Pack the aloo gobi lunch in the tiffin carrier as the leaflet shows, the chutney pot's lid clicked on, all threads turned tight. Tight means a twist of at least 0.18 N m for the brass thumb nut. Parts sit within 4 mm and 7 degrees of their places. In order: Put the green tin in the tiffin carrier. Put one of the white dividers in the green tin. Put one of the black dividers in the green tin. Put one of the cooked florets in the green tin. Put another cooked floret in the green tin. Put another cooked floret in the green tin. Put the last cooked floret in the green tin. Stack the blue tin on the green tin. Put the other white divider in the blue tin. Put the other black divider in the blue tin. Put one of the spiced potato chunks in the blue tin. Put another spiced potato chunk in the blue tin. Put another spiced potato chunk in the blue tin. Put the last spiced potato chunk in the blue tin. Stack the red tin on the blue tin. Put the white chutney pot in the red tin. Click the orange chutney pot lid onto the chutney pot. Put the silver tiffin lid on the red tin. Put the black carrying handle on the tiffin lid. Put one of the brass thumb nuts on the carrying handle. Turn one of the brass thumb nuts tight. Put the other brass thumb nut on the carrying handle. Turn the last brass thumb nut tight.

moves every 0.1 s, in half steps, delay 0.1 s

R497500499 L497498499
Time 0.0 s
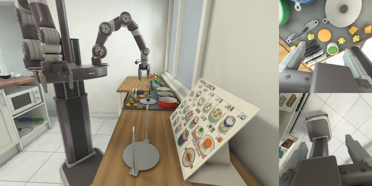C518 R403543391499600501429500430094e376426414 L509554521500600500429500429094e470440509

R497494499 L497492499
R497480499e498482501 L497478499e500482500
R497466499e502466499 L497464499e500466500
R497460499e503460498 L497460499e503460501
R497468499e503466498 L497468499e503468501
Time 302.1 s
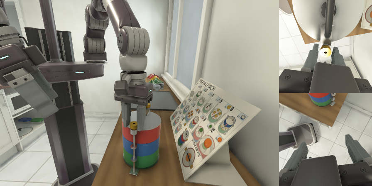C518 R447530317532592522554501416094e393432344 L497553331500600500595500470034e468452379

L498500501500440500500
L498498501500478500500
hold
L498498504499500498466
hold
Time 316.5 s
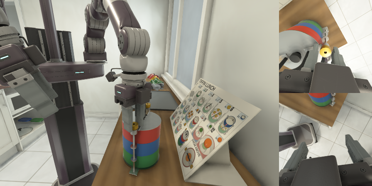C518 R447530317532592522554501416094e393432344 L497553331500600500436500423034e468453379

L498498501500398500500
L499498503500398500500
L498498504499396498500
L497498502499398498500
L498498501500398500500
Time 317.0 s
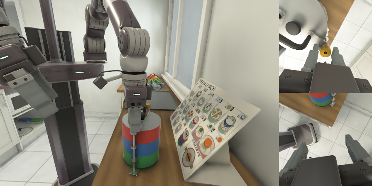C518 R447530317532592522554501416094e393432344 L497553331500600500529500404034e468453379

L500498500500398500500
L499498503500398500500
L499498503499400498500
L499498503499404498500
L497498502500442500500
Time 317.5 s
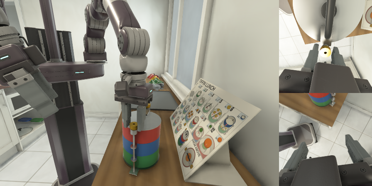C518 R447530317532592522554501416094e393432344 L497553331500600500595500470034e468453379

L498498501500482500500
hold
L499498503500500500466
hold
hold
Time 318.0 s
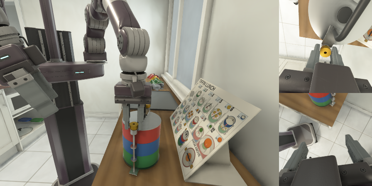C518 R447530317532592522554501416094e393432344 L497553331500600500600500496024e468453379

hold
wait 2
L497498502500544500500
L497498502500588500500
L497498502500602500500
L498498504500602500500
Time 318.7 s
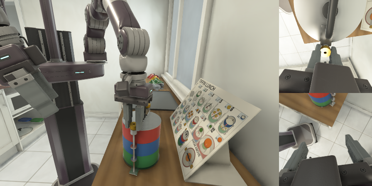C518 R447530317532592522554501416094e393432344 L497553331500600500589500455024e468453379

L498498504500602500500
L498498504500602500500
L497498502500604500500
L497498502500602500500
L498498504500602500500
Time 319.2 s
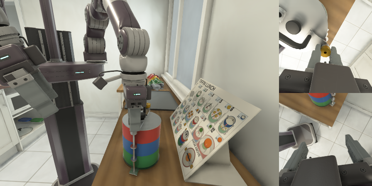C518 R447530317532592522554501416094e393432345 L497553331500600500512500401024e468453379

L498498504500602500500
L498498504500604500500
L498498504500602500500
L498498504500602500500
L498498504500602500500
